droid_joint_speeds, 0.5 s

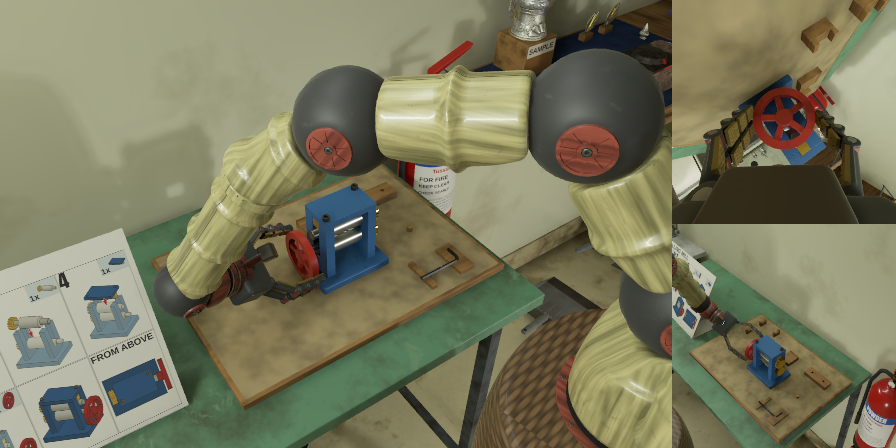R joints -27 37 54 57 -61 76 6, 619 37 85, 13 -88 -45, 83 -15 54, 95. Torso joints 296. Base. Camera -43 548 880, 56 -51 -65, -69 -73 -2

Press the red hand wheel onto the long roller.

[0.02, -0.01, 0.01, 0.02, -0.02, -0.02, 0.01, 0.35, 0.000, 0.000, 0.000, 0.000]
